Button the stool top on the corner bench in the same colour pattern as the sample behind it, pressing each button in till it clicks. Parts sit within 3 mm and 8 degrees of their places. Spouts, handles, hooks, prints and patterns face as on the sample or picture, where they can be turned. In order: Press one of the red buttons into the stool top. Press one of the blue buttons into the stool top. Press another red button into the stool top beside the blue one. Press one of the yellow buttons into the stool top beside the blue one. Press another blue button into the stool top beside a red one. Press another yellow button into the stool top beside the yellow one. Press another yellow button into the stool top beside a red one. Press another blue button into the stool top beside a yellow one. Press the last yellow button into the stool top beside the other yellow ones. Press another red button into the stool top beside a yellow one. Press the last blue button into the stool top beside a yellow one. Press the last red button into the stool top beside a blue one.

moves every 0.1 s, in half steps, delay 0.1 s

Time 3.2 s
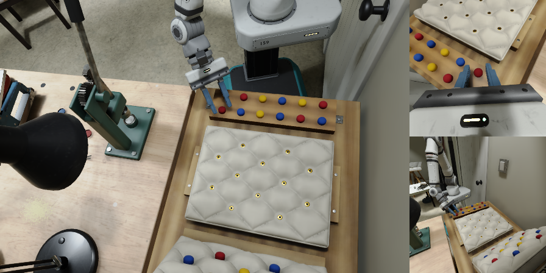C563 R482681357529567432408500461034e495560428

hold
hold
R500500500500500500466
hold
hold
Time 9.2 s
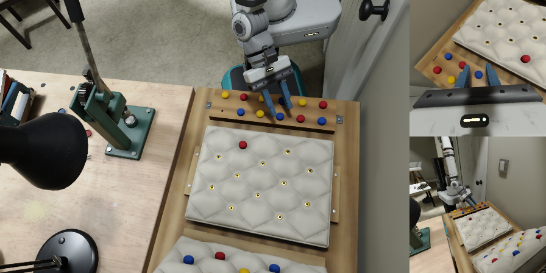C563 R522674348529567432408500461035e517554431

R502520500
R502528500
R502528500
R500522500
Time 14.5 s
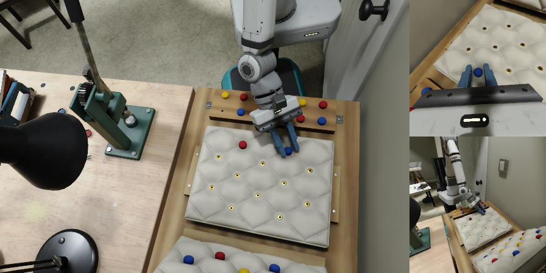C563 R524679321529567431408500461026e516563412

R502470504500500500509
R508454517
R518448536
R528460562
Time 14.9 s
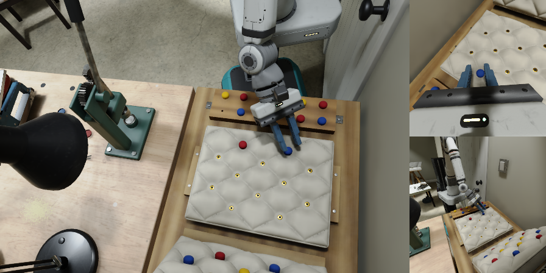C563 R525672324529567431408500461031e518560417

R538482581498500498500
R540504583
R535520573
R523530550
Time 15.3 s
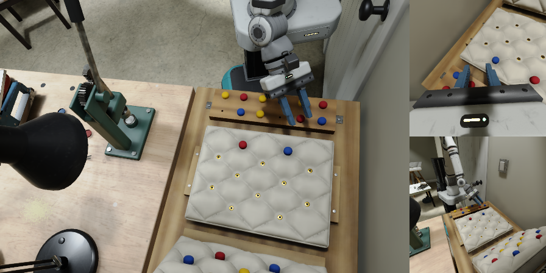C563 R533670341529566430408500461035e522554431

R513530527
R505520512
hold
hold
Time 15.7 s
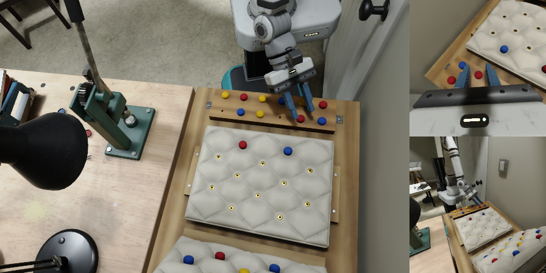C563 R535675345529566431408500461035e523554429

hold
R500510498
R502520500
R502526500
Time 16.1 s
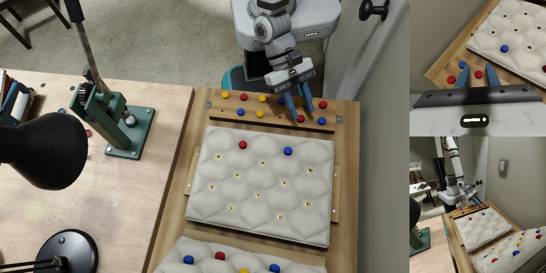C563 R535677345529566431408500461035e522555427

R500526500
R500522500
R500516500
hold
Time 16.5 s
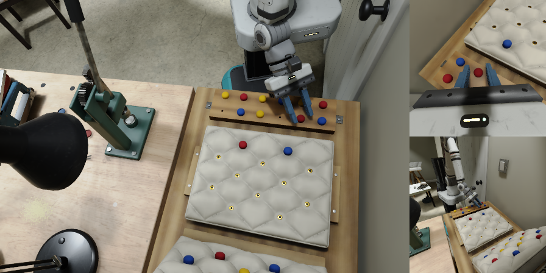C563 R535681345529566431408500461035e522557421

hold
hold
R500500500500500500466
hold
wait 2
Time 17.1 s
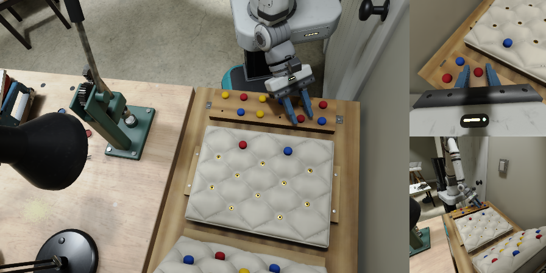C563 R535682345529566431408500461029e522557421

hold
hold
R500490500
R500474500
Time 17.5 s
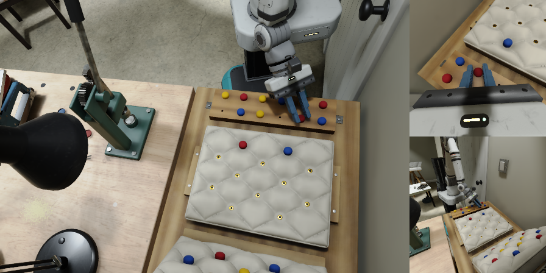C563 R535681345529566431408500461021e522557422

R500452498
R499430490
R495434464
R489458429
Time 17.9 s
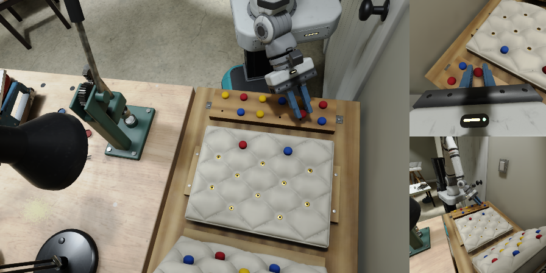C563 R535670343529566431408500461020e523553433

R487486403
R486502399
R490506415498500500500
R492506436
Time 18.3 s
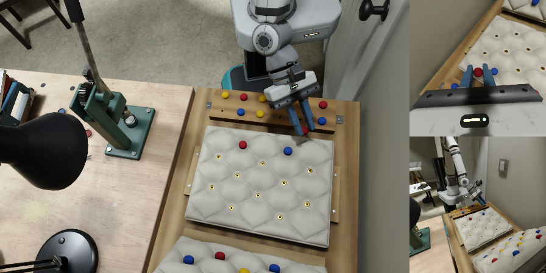C563 R533667325530566431408500461020e522557422

R494504462
R496500484
hold
hold
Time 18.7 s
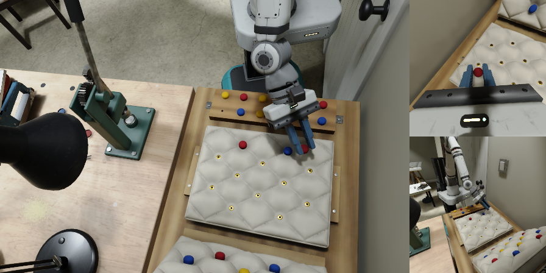C563 R532668317530566431408500461020e521559418

hold
R507502487
R513504471
R518512458
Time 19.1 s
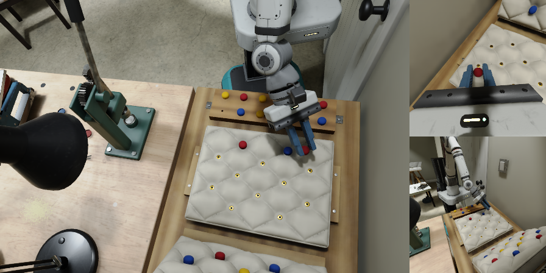C563 R533668315530566430408500461020e522560416

R520520456
R513524469
R507528485
R502526498
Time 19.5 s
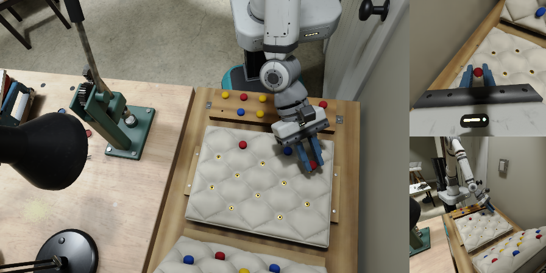C563 R536673308530566431408500461020e522563410

R500522502
R500524502
R498526500
R500528500
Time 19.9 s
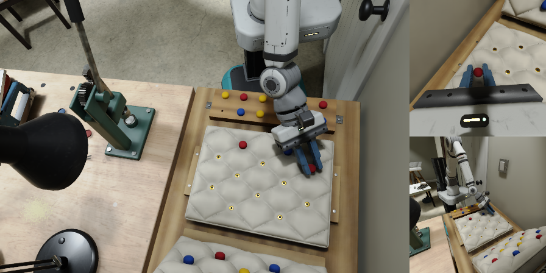C563 R536679308530566430408500461020e522566405

R500526500
R500522502
hold
hold
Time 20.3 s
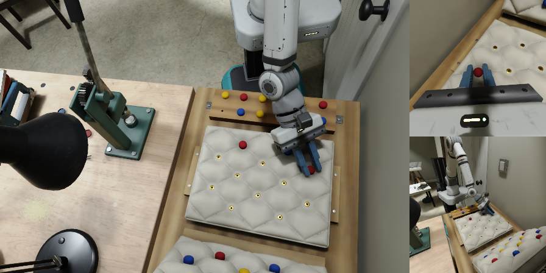C563 R536680308530564429408500461021e522567403

R500510500
R500502500506500501510
R500500500504500502505
R500498500
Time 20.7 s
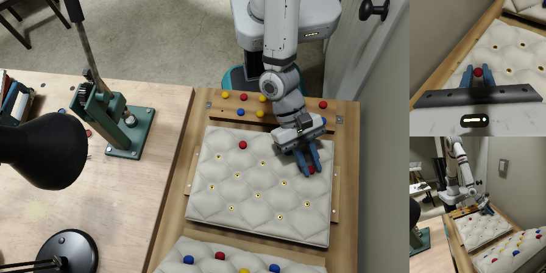C563 R536680308530565430408500461021e522567404

hold
R500496500
R500484502
R496470504500500500509
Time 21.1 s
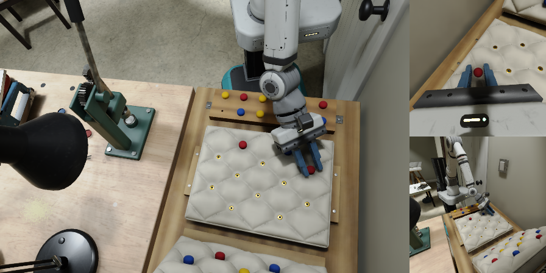C563 R536678308530566431408500461026e522566405

R486456521
R472454543
R460462566
R449476579
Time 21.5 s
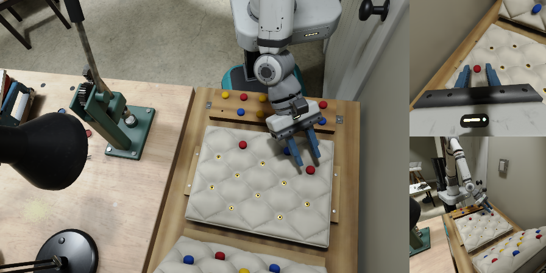C563 R531670316530565430408500461035e520560416

R446490586
R444498588502500500500
R446504588
R446508586
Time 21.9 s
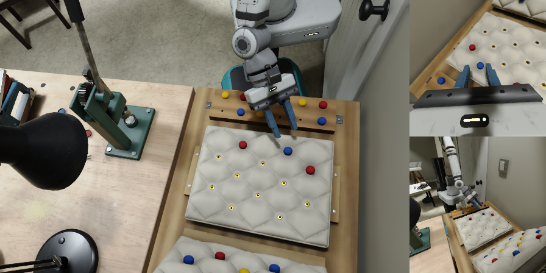C563 R519669334530566431408500461035e517555428

R449514581
R457520570
R469524551
R479524530
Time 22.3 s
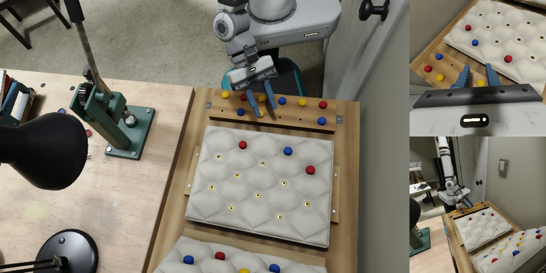C563 R510673349530566431408500461035e513554432

R491516513
hold
R500502502
hold
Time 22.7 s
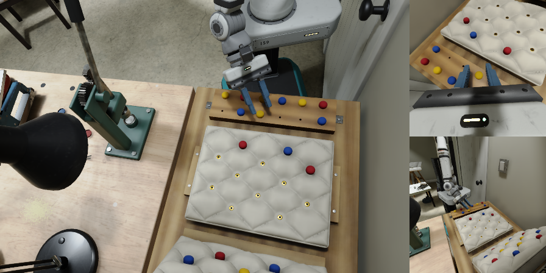C563 R509675351529566431408500461035e511555431

R500502500
R500510500
R500518500
R500526500
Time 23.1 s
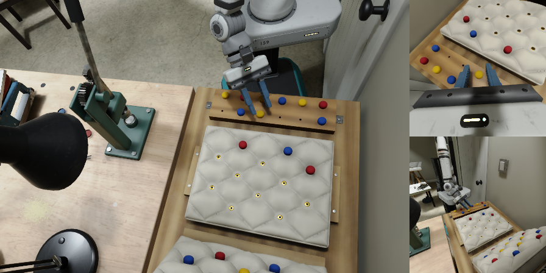C563 R509676351529566431408500461035e511555431

R500528500
R500522500
R500514500
R500506502
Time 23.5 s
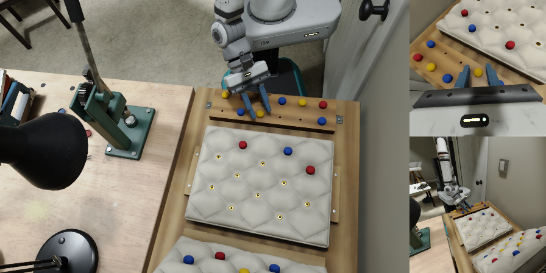C563 R509681351529566431408500461035e508558425

hold
hold
R500500500500500500466
hold
hold
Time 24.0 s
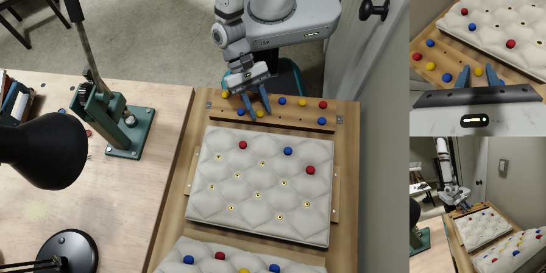C563 R509682351529566431408500461029e508558424

hold
hold
hold
R500496500
R500484500
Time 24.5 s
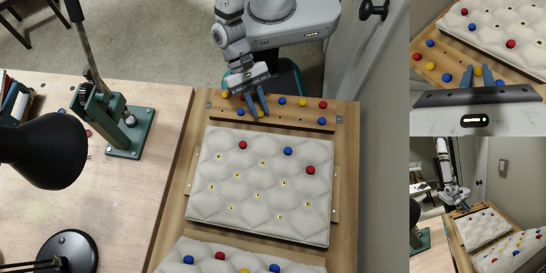C563 R509682351529566431408500461021e508558425

R500466498
R499440494
R496426482
R489442449
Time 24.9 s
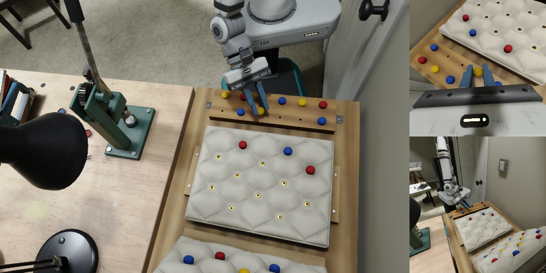C563 R508673350529566431408500461020e513554434

R482472413
R480498397
R483506405500500500500
R487506427
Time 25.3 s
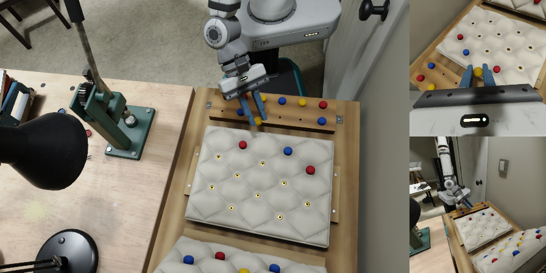C563 R505667333530567432408500461020e511557425

R489506449
R494504474
R497500492
hold
